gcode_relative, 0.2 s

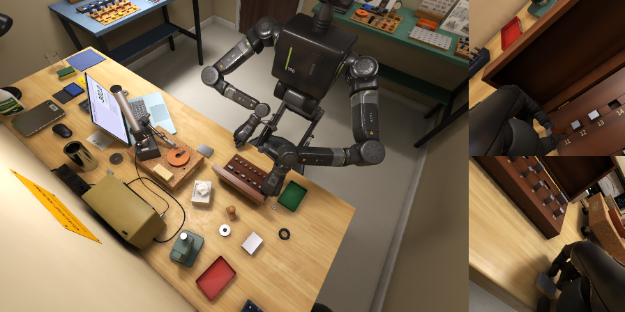R 350 -100 757, 6 -24 -97, 100 0 6, 17, tips 16 25 106, 17 70 107, 6 43 74, -9 40 66, -21 39 59. L 521 164 823, -17 2 -99, -98 -5 17, 0, tips 16 -38 124, 17 -57 125, 7 -45 62, -10 -43 55, -22 -41 51. Base. Camera 943 254 1712, -45 -30 -84, -60 80 4

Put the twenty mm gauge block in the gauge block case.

T1 G91 G1 X0.0 Y0.0 Z0.0 A0.0 B0.0 C0.0 S11.5
T1 M100 (thumb) 0.2 4.6 -0.9
T1 M100 (index) -0.2 -5.0 0.0
T2 G91 G1 X1.6 Y1.9 Z-0.9
